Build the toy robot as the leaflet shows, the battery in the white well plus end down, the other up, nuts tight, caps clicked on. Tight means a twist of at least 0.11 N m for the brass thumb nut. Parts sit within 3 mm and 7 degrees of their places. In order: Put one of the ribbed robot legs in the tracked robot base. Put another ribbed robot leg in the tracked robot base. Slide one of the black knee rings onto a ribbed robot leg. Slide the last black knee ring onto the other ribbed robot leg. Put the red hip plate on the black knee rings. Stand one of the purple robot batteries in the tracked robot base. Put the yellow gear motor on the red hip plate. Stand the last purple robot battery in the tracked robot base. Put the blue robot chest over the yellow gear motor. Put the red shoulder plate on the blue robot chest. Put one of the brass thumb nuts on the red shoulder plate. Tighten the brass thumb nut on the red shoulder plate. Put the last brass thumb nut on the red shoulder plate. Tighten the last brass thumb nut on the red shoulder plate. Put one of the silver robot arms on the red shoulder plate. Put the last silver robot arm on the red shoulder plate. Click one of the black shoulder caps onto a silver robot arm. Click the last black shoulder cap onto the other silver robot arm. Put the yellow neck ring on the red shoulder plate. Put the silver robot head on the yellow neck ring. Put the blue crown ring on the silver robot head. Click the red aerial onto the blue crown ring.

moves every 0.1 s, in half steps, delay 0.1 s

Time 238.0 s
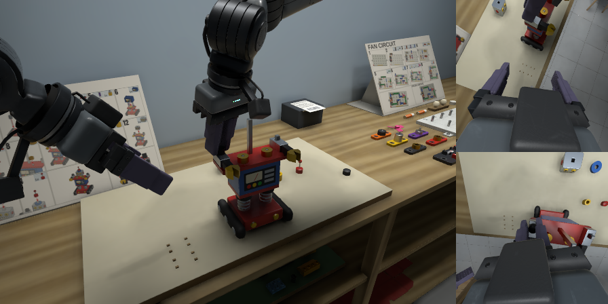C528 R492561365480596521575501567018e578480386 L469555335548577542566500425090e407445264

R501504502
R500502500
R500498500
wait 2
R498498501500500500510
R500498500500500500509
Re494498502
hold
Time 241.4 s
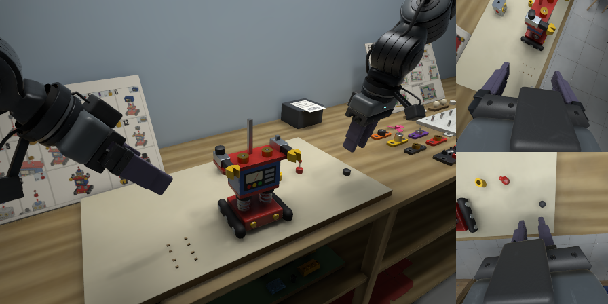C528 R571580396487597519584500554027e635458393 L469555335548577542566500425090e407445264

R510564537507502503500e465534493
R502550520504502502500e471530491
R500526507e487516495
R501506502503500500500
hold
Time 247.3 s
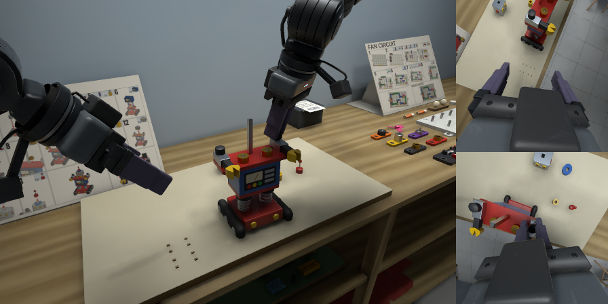C528 R521560378477596518559500581018e607469398 L469554335548577542566500425090e407445264

R500506500
R500508500
R500508500
R498510501
R498512501
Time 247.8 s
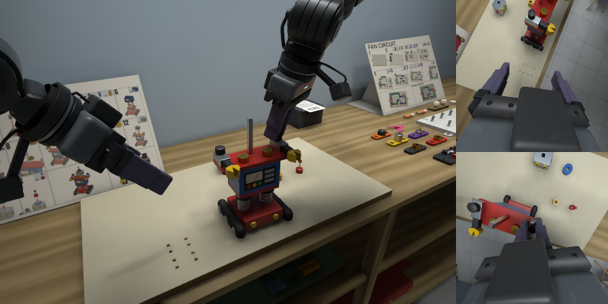C528 R521561378476596517559500581018e607469398 L469555335548577542566500425090e407445264

R498512501
hold
R498506501
R500502500
R500500500
R500496500
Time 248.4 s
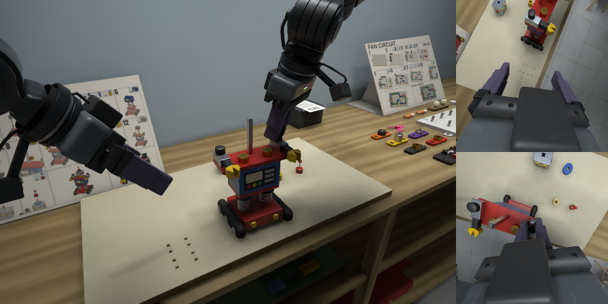C528 R521561378476596518559500581018e607470398 L469555335548577542566500425090e407445264

hold
hold
R500500500
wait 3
R500500500500500500510
R500500500500500500509
hold
hold
R500498500
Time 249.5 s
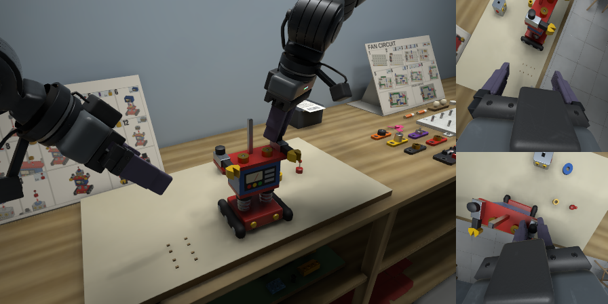C528 R521561378476596518559500581028e607469398 L469554335548577542566500425090e407445264

R505476497
R511450495500502500500
R513454522501512502500
R513474560505524504500e526486506
R514492578506532505500e524482510
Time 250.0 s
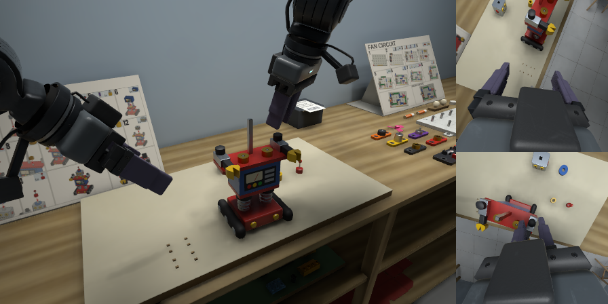C528 R523553379476595519562500578027e612469397 L469554335548577542566500425090e407445264

R514504581507536507500e522484507
R513534574507532507500e509490506
R511566563506526505500e492500503
R507588541505518504500e476512497
R503602515501508502510e463524492
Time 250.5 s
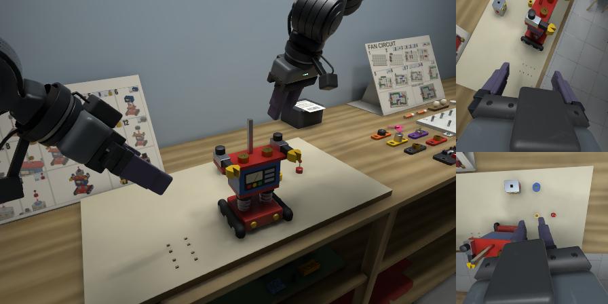C528 R527560400479593531583500556027e615466399 L469554335548577542566500425090e407445264

R501608502e455532485
R500606497e449534477
R500592497e453532475
R500574497e460528475
R500544500501500502500
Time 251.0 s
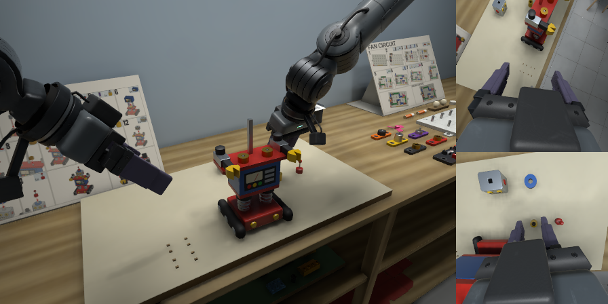C528 R527588402480592533585500553037e602474394 L469554335548577542566500425090e407445264

hold
hold
R500500500
hold
hold
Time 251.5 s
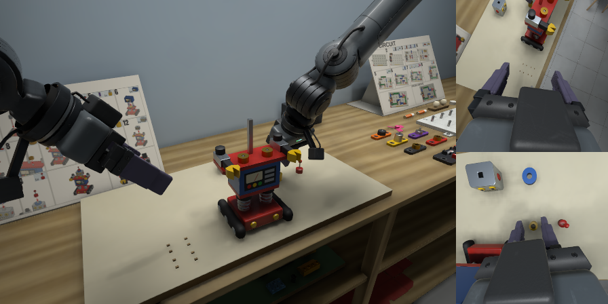C528 R527594402479592533585500553037e599476392 L469554335548577542566500425090e407445264

hold
R500516500
R500532500
R500530497
R502520499
R500510500
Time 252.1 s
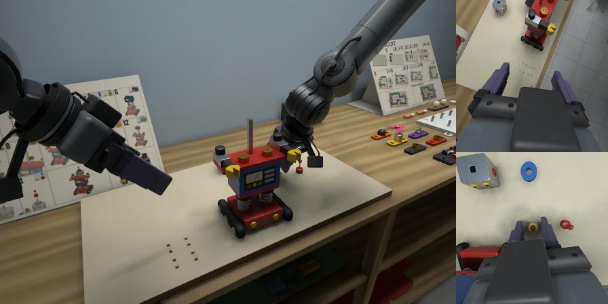C528 R527599401479592533585500553037e596479389 L469554335548577542566500425090e407445264

R500504500
hold
R500500500500500500474
hold
hold
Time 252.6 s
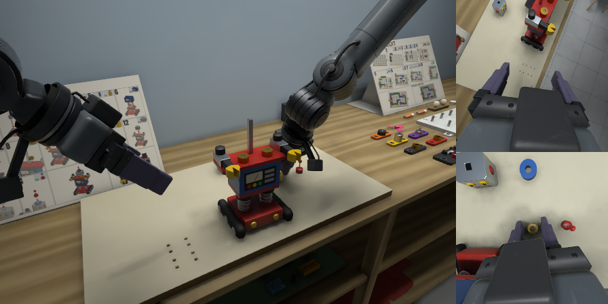C528 R527601402479592533585500553037e595479389 L469554335548577542566500425090e407445264

hold
hold
hold
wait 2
R500470500
R500438500e535474532
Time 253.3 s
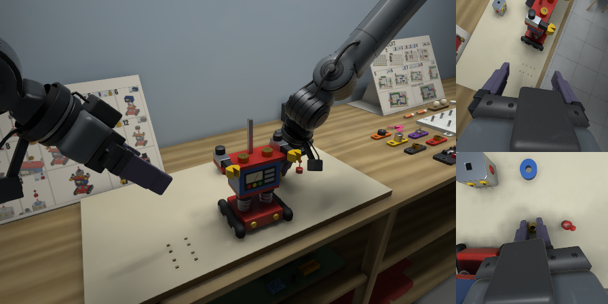C528 R527600401479592533585500553020e595479389 L469554335548577542566500425090e407445264

R501416504e545464539
R500402503e550462536
R500394500e553462529
R500392500e550466521
R496392498e544472513
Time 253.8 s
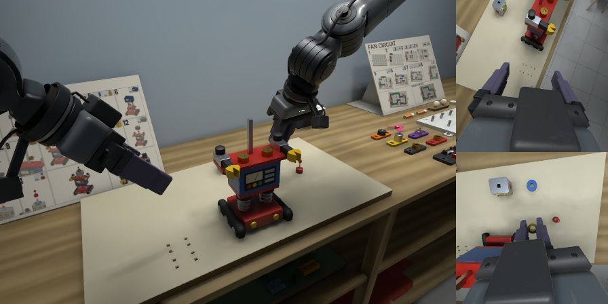C528 R527574401479592533585500553020e608470397 L469554335548577542566500425090e407445264

R493394493e535482504
R481402474499498498500e519500492
R470412455e498524477
R456434435502496499500
R449454421502494499500
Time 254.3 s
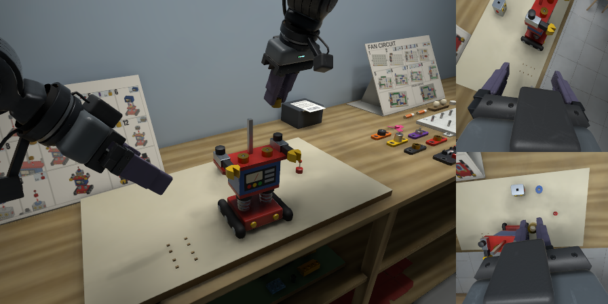C528 R522547394479592532584500554020e615468397 L469555335548577542566500425090e407445264

R443468413500496500500
R444478415500496500500
R455498434500496500500
R470516455
R486514480500498500500
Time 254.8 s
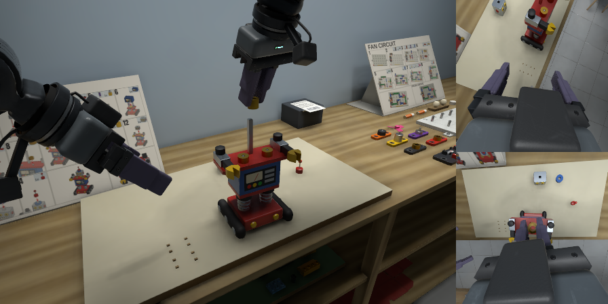C528 R508542373477592532582500558020e602481384 L469554335548577541566500425090e407445264

R495506493
hold
hold
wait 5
R500502500
R500506500
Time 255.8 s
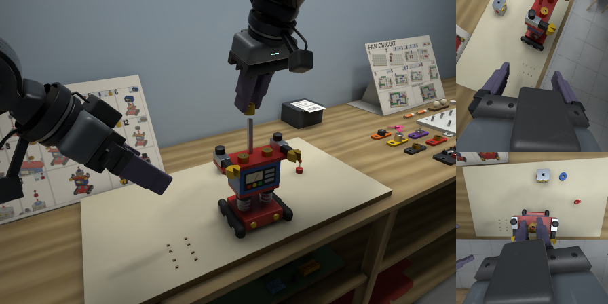C528 R507543372477592532581500558020e599481385 L469554335548577542566500425090e407445264

R500510500
R501510502
R500512500
R500512500
R500510500
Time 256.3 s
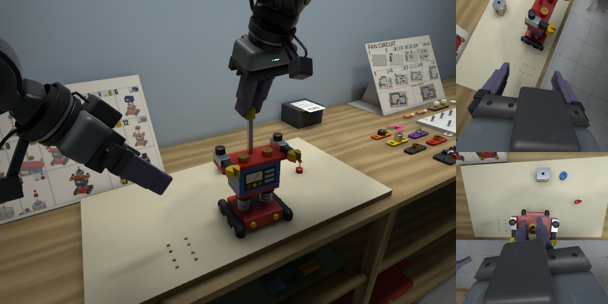C528 R507546372477592532581500558020e598479388 L469554335548577542566500425090e407445264

R500508500
R500504500
hold
hold
R500526500e480484527
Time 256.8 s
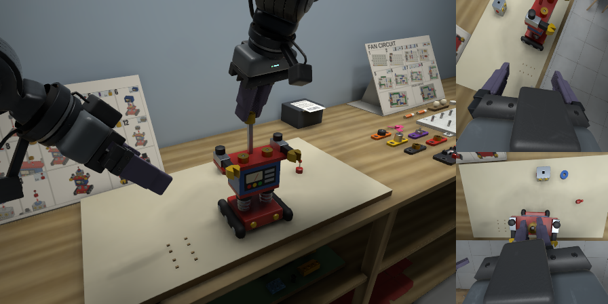C528 R507548372477592532581500558020e597478390 L469554335548577542566500425090e407445264

R499552498
R498562501
R500564500
R500548500
R500526500
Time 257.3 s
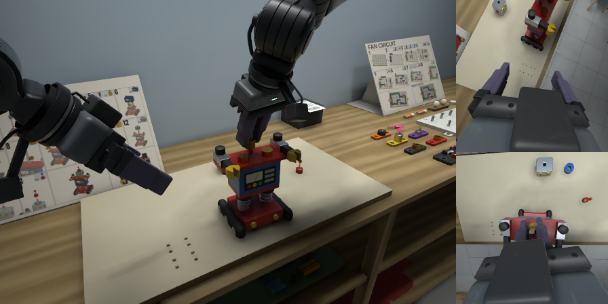C528 R507562372478592532581500558020e589474396 L469555335548577542566500425090e407445264

R501512502
hold
hold
R500500500
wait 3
R500500500500500500510
R500500500500500500507
hold
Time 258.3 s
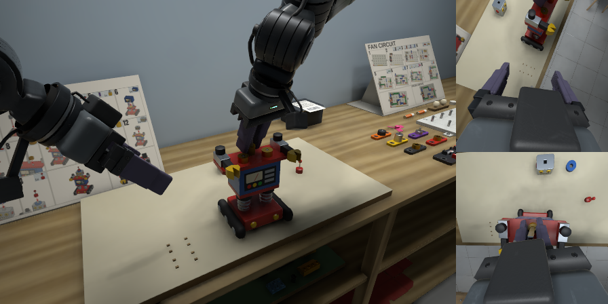C528 R507564372477592532581500558020e587474397 L469554335548577542566500425090e407445264

hold
hold
hold
R502492496
R508472487
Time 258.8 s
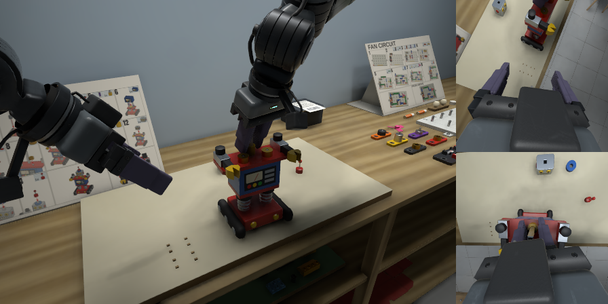C528 R507564372477592532581500558027e587474397 L469554335548577542566500425090e407445264

R516454471
R527446449
R524440454
R502434499498504501500
R483436549497506500500
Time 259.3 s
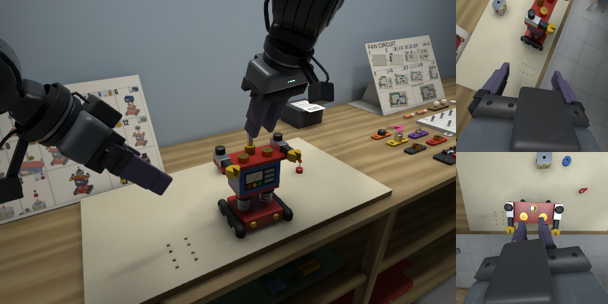C528 R512550363477592531581501558027e595476393 L469554335548577542566500424090e407445264

R476454576498506497500
R474474587498508497500
R471488594499508498500
R470502595499508498500e466510490
R469514594499508498500
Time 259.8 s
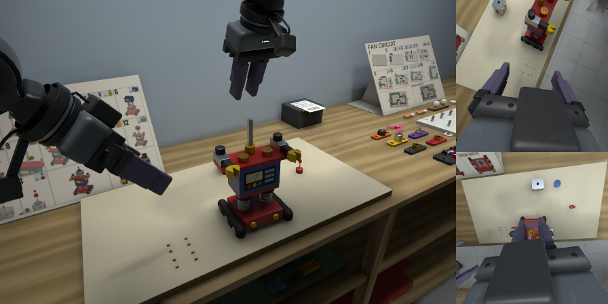C528 R505541385481593530585501553027e602486374 L469554335548577542566500425090e407445264

R468530586499508498500
R475552575499506498500
R480570558499504498540
R486584542498504501540
R489592530498502501540
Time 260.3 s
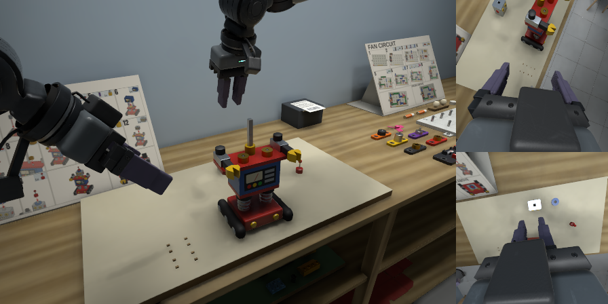C528 R498554406484594529588500547027e592483383 L469554335548577542566500425090e407445264

R493596525500502500540
R493596522e454494508
R495598521e446496499
R495590521500502500500e442500487
R495574511e446504479
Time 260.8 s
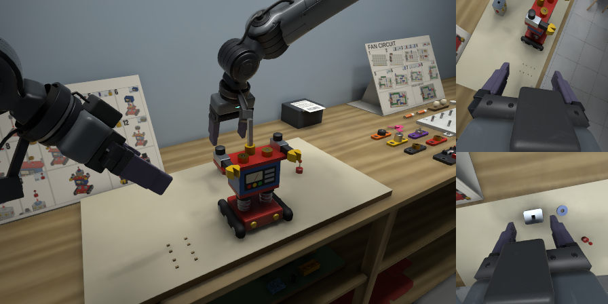C528 R496581413485595529589500546072e580480387 L469554335548577542566500425090e407445264

R498554504e460502482
R500526500
R502506499
hold
hold
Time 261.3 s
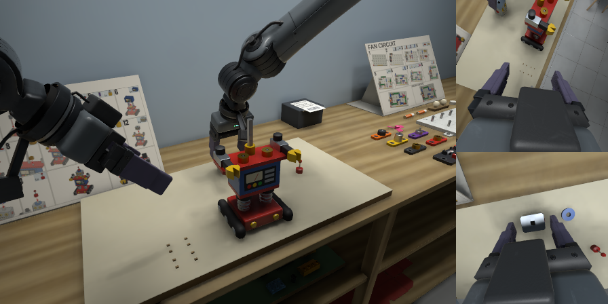C528 R496591414485595529589500545072e571481383 L469554335548577542566500425090e407445264

hold
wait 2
R500520500
R497538500
R498536497
R500524500
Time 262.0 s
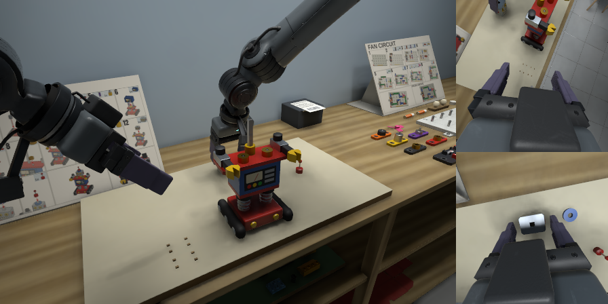C528 R495595414485595529589500545072e566481381 L469555335548577542566500425090e407445264

R502512503
hold
hold
R502500499500500500472
R500500500
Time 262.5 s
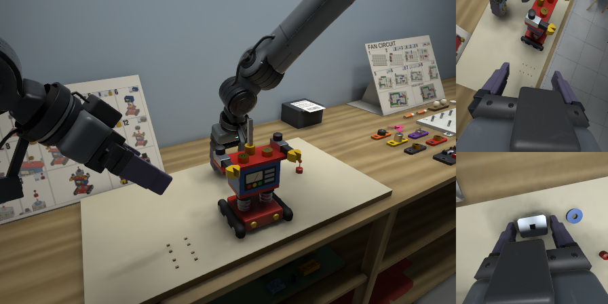C528 R495598414485595529589500545072e562481379 L469554335548577542566500425090e407445264

hold
hold
hold
hold
hold
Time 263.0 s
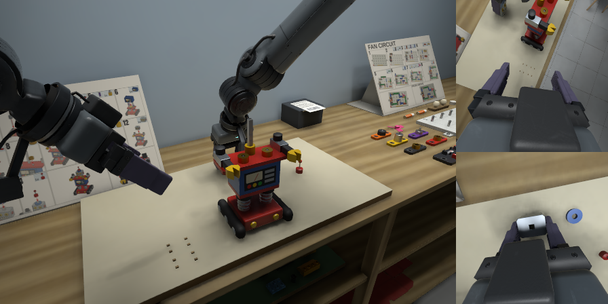C528 R495598414485595529589500545053e562481379 L469554335548577542566500425090e407445264

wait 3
R500474497
R501444494
R507422490498500501500e578498537
R508406480496502501500e579496532
R507400475496502501500
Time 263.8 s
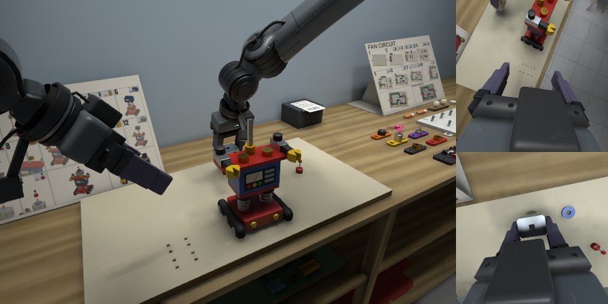C528 R496587413485595529589500545053e575481384 L469554335548577542566500425090e407445264

R507402473
R511404467496502501500
R512406462496502501500e541512478
R516414450494502502500
R519422437492502503500
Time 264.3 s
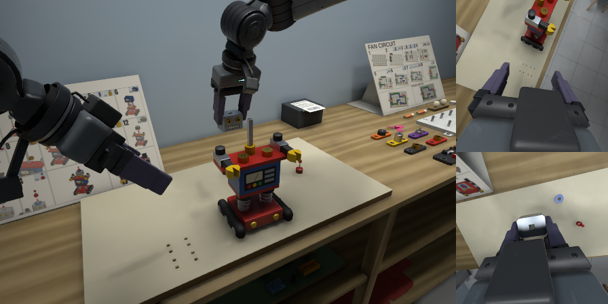C528 R499560404484595525590503544053e591483384 L469554335548577542566500424090e407445264

R526436423491504501500
R528446416491504501500
R528454411491504501500
R529462413491504501500
R523486429491504501500
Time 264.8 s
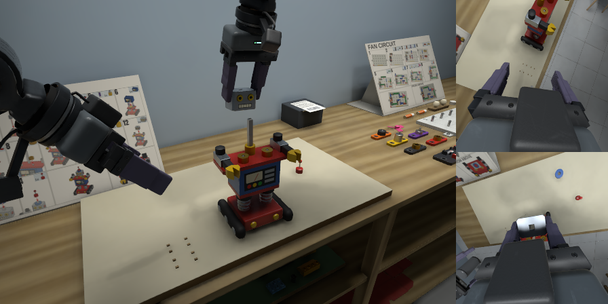C528 R505542383482597518591509541053e597491359 L469554335548577542566500424090e407445264

R515506452
R507508478
R503504493498500501500
hold
hold
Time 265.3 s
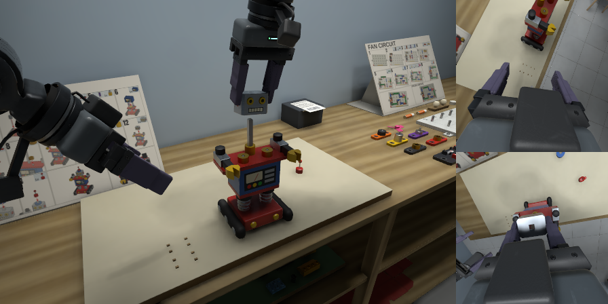C528 R509541372481597515591512539053e602492352 L469554335548577542566500425090e407445264

hold
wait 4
R500502500
R499506498
R500510500
R501508502
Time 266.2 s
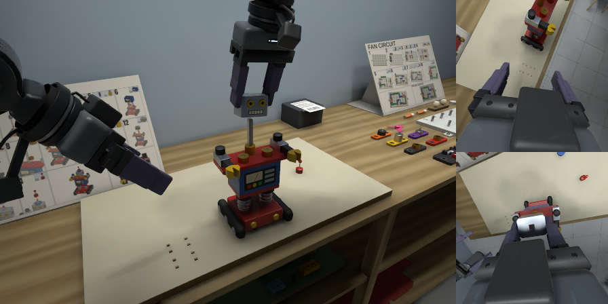C528 R509542371481597515591512539053e602491353 L469554335548577542566500425090e407445264

R499506498
R497504495
R497502495502500499500
R498504497508500497500
R498506497515500494500
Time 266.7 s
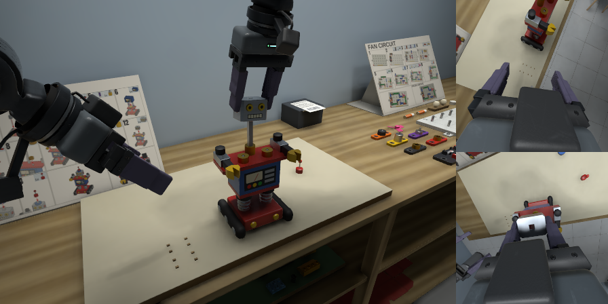C528 R508543371482597516591511539053e603491356 L469554335548577542566500425090e407445264

R499508496517500493500
R498508497518500494500
R499506498512500496500
R500502500
hold
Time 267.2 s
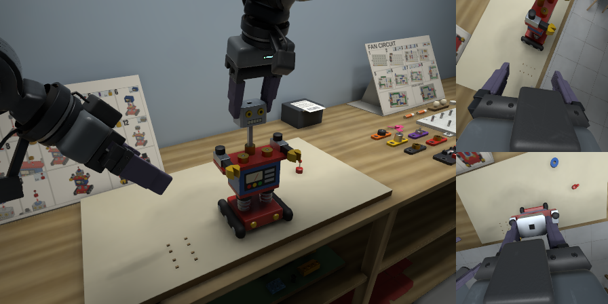C528 R508545370487595530592500540053e599487372 L469554335548577542566500425090e407445264

hold
R500518500
R499540498
R500546500
R500544500e476482542
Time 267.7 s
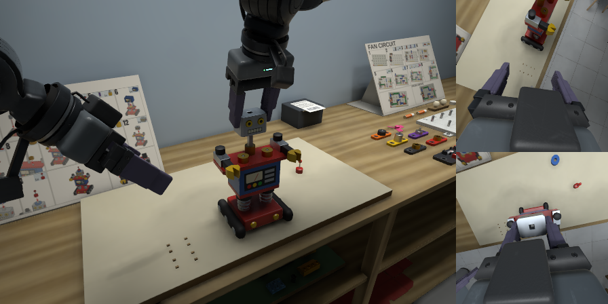C528 R508551370487595530592500540053e598486376 L469554335548577542566500425090e407445264

R502532499
R501518502
R503510500
hold
R500500500
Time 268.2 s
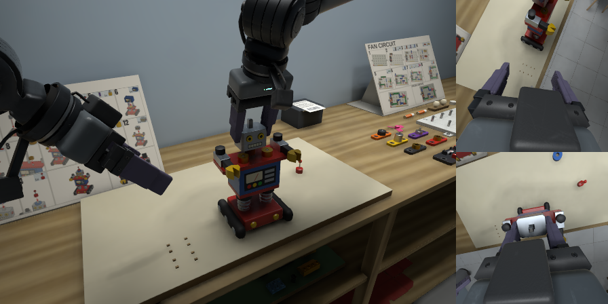C528 R508557370487595529592500540053e594482384 L469554335548577542566500425090e407445264

hold
R500500500500500500511
hold
hold
hold
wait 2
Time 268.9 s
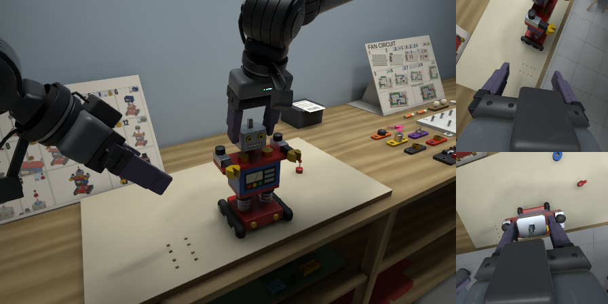C528 R508557370487595529592500540064e594482383 L469554335548577542566500425090e407445264

R500496497
R503474490
R507452490
R510448517502498499500
R510456552503496500500
R509476582504494502500
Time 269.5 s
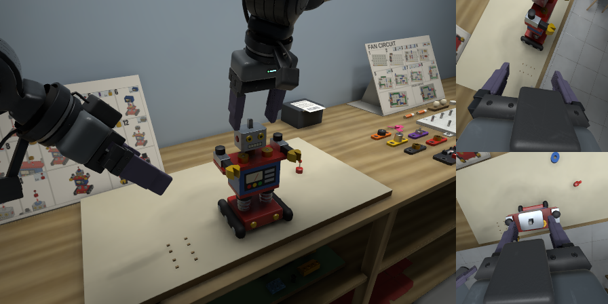C528 R510549370487595529591500541064e599486376 L469554335548577541566500424090e407445264

R508498597504492502500
R506518601504492502500e509460572
R507536596503494500500e505450583
R506556584503494500500e498452570
R506572570501494502484e493462552
